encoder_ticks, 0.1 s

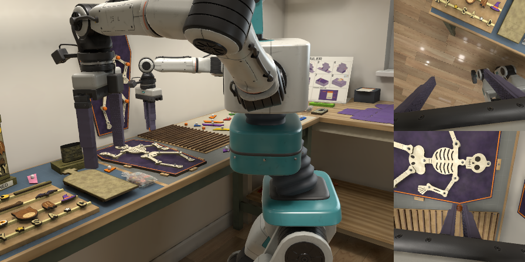R joints 80 58 -77 77 84 -93 -35, 518 -421 78, 0 0 -100, 80 -60 0, 15. L joints -13 117 27 114 118 -90 34, 360 362 238, 0 0 -100, 0 -100 0, 128. Torso joints 324. Base. Camera 31 1057 478, 19 -95 -27, -98 -18 -4
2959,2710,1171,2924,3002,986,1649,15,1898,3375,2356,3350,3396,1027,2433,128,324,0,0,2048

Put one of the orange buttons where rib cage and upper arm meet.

2961,2646,1145,2921,3000,1008,1710,0,1899,3376,2357,3349,3397,1026,2432,128,323,0,0,2048
